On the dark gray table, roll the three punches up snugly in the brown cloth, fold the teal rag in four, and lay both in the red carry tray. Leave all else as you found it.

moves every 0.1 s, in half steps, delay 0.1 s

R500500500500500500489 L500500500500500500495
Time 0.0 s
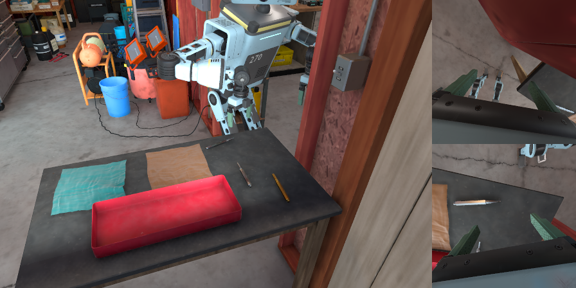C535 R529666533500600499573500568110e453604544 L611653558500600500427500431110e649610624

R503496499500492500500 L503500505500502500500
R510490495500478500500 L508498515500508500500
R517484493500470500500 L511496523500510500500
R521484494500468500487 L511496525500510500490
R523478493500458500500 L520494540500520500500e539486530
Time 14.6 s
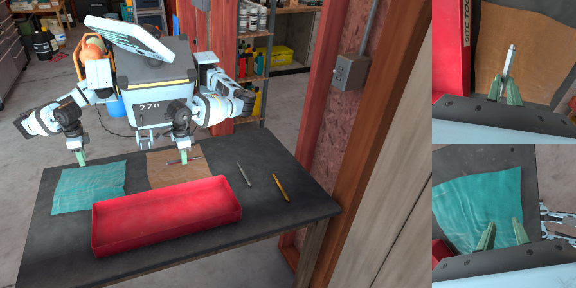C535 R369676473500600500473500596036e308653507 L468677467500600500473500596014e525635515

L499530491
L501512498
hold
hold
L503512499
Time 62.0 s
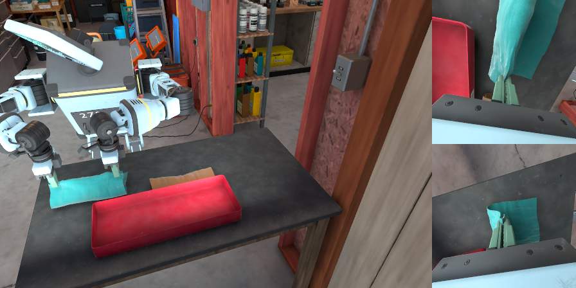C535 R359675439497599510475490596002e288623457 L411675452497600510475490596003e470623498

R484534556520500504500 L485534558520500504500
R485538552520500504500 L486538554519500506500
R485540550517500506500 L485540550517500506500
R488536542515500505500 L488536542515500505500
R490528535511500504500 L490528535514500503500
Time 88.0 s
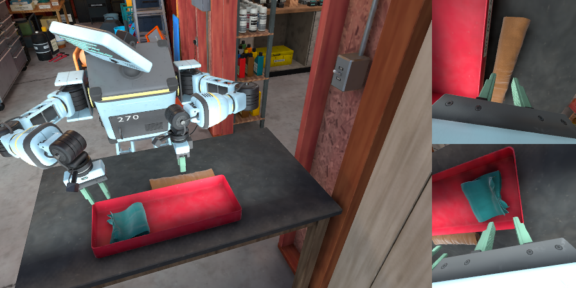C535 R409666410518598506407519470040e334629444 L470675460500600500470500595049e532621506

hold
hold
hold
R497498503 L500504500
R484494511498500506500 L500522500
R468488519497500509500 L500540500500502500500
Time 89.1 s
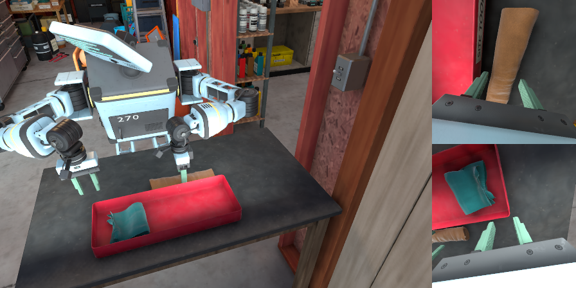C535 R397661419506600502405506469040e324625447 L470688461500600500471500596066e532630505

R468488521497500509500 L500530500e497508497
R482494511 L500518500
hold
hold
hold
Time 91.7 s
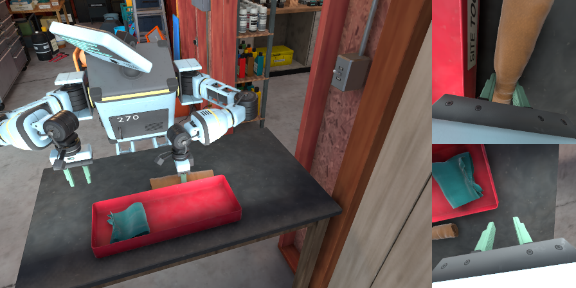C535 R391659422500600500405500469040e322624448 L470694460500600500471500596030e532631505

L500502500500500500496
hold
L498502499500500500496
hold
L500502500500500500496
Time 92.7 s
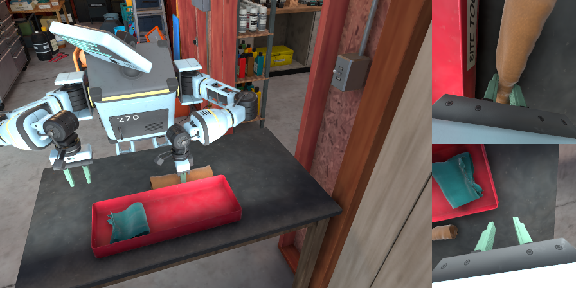C535 R391659422500600500405500469040e322624448 L469694461500600501471500596022e532631504

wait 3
L500498500
L500496500
L500492500
L500488500498500499506
L500484500500500500506
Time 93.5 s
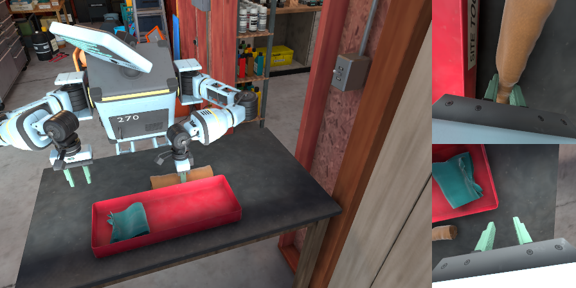C535 R391659422500600500405500469040e322624448 L470693461500600500471500596020e532631505

L500480500500500500506
L501474498500500500506
L500470500
L500468500500500500506
L500466500
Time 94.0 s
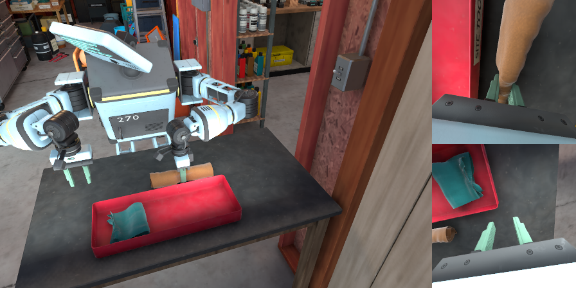C535 R391659422500600500405500469040e322624448 L470687461500600500472500596017e532628505

L500474500
hold
hold
hold
L500478500
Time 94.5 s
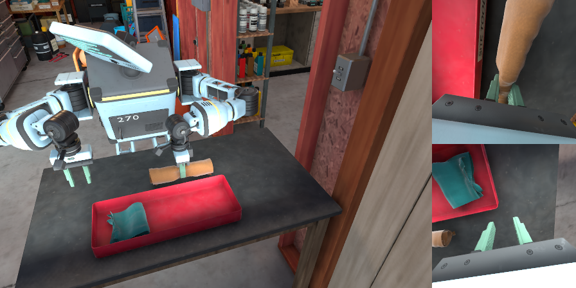C535 R391659422500600500405500469040e322624448 L470684461500600500472500596017e532627505

L500456500
L501438496e497466501
L501430490e496460501
L507434473e490468492
L514446452500498500500e483476488
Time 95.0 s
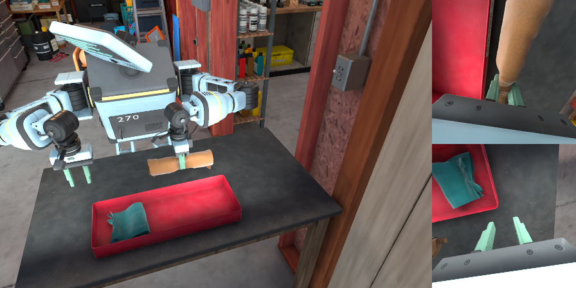C535 R391659422500600500405500469040e322624448 L470669458500600500472500596017e531619505

L519466430e475486479
L523486419498496499500e471498473
L523512425e475508475
L519532437e476514477
L517548449e481522481
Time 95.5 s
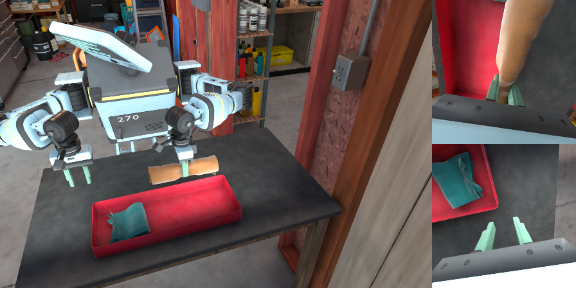C535 R391659422500600500405500469040e322624448 L476668438500600500469500595017e523619498

L514554458e487528487
L513554462e484530484
L510548463499500502500e484526486
L512546464e482524485
L513540462e478522484
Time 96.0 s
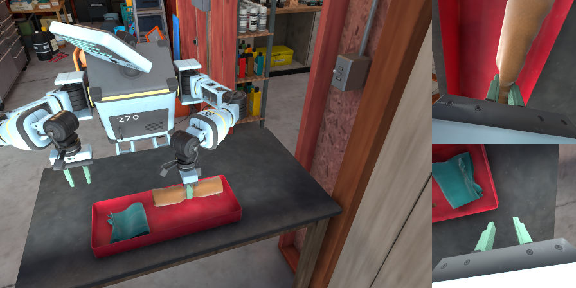C535 R391659422500600500405500469040e322624448 L479683428500600500469500595017e519627494

L511536468e478520484
L509528472e481516487
L508524477e481514487
L506518481e484510491
L504510489e491504495
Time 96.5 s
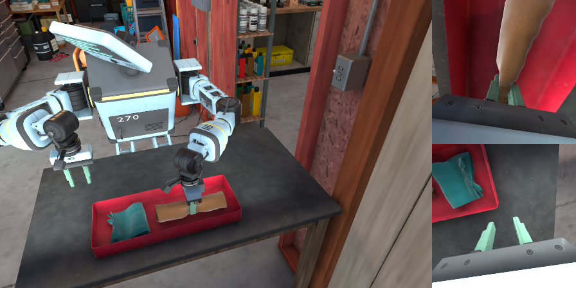C535 R391659422500600500405500469040e322624448 L482692420500600500469500595017e513631490

hold
hold
hold
hold
L500504500500500500510
L500504500500500500509
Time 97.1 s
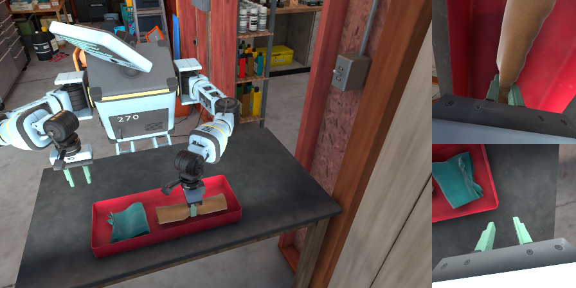C535 R391659422500600500405500469040e322624448 L482692420500600500469500595019e513632490

hold
L500496500
L500500500500500500510
hold
hold
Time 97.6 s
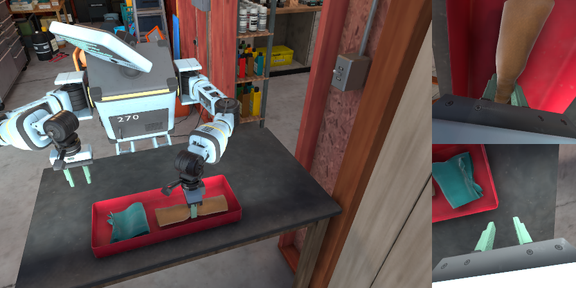C535 R391659422500600500405500469040e322624448 L482692420499600500469500595036e513632490

hold
hold
hold
hold
hold
hold
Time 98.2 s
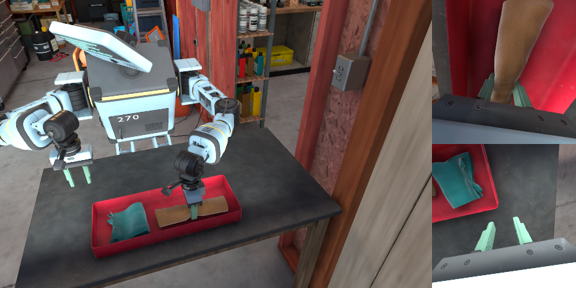C535 R391659422500600500405500469040e322624448 L482692420499600500469500595037e513632490

hold
hold
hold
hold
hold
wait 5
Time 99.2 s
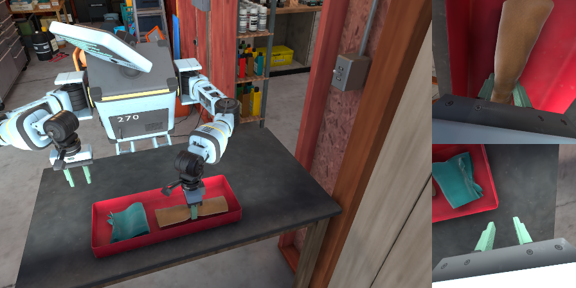C535 R391659422500600500405500469040e322624448 L482692420499600500469500595037e513632490

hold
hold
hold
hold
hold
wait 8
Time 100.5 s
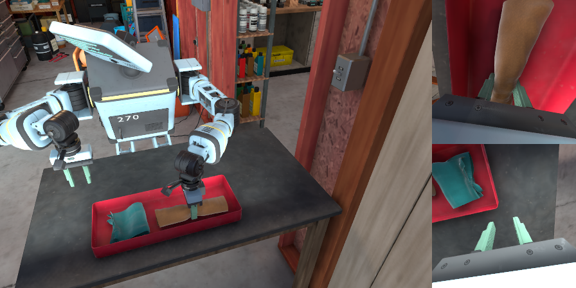C535 R391659422500600500405500469040e322624448 L482692420499600500469500595037e513632490

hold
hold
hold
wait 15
L500500500500500500511
hold
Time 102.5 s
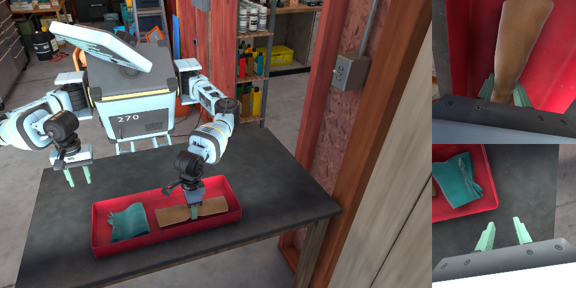C535 R391659422500600500405500469040e322624448 L482692420499600500469500595038e513632490

hold
hold
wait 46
L500500500500500500513
hold
hold
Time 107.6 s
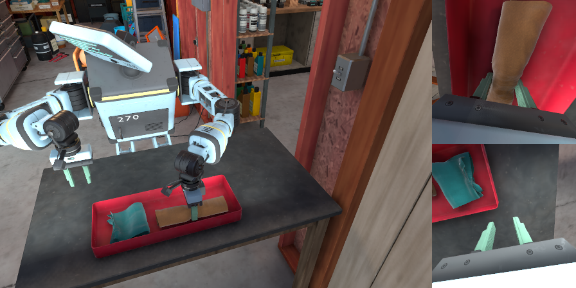C535 R391659422500600500405500469040e322624448 L482692420499600500469500595056e513632490

hold
L500494500
L500478500
L500458500
L499442502
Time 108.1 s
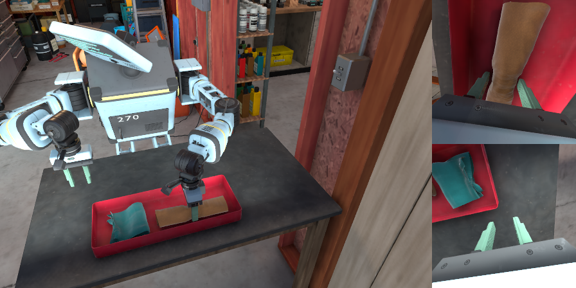C535 R391659422500600500405500469040e322624448 L482689420500600500469500595061e513630490

L500432506
L504430518
L509436535e529462520
L515448562e552464539
L520456585
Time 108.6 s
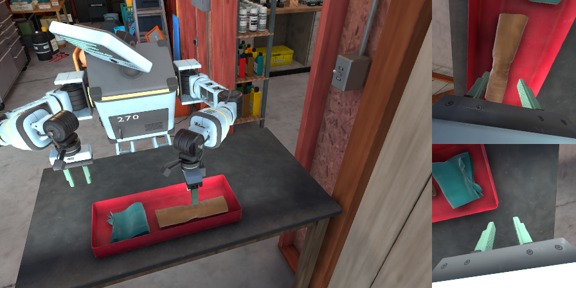C535 R391659422501600500405500469040e322624448 L483671425499600499469500595061e520620496

L525466597
L526464599
L524470599
R500500500 L523472590
L517480569503500499500e534486549
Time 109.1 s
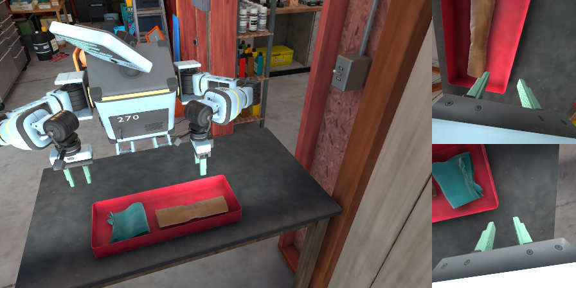C535 R391659422501600500405500469040e322624448 L490662451500600499469501595061e538618513

L510486546
L505494523
hold
L500500500
hold
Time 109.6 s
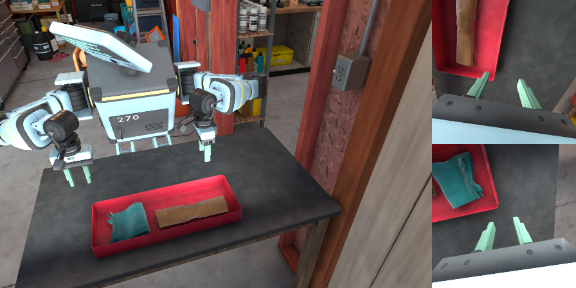C535 R391659422500600500405500469040e322624448 L492659459500600500469500595061e541616518

L500500500
hold
hold
hold
hold
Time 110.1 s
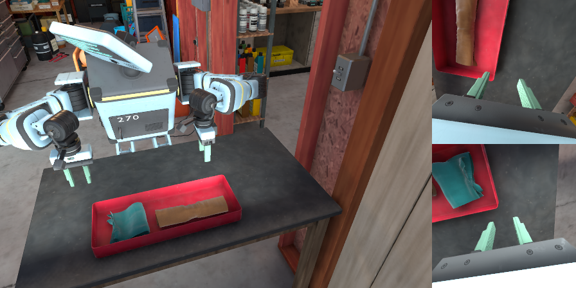C535 R391659422500600500405500469040e322624448 L492659459500600500469500595061e541616518

hold
hold
hold
hold
hold
